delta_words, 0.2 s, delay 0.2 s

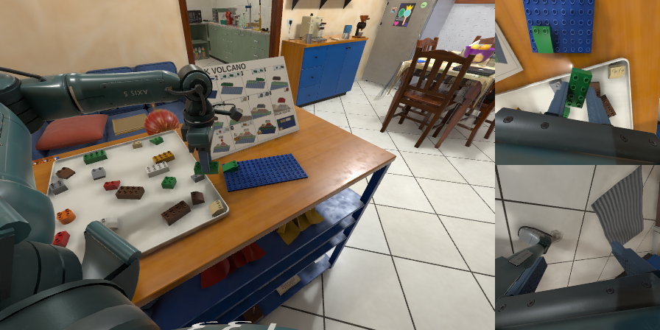R 281 812 -276, -22 90 -37, 21 -33 -92, 110. L -110 339 430, -1 100 -1, 3 -1 -100, 30. Base. Head 30 39. Camera 1293, 0 63 78, 100 0 0

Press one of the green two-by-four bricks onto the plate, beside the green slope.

R right 0 L right 72 down 12 away 64 tipaway 1 ccw 9 tipright 1 close 29 B500500500
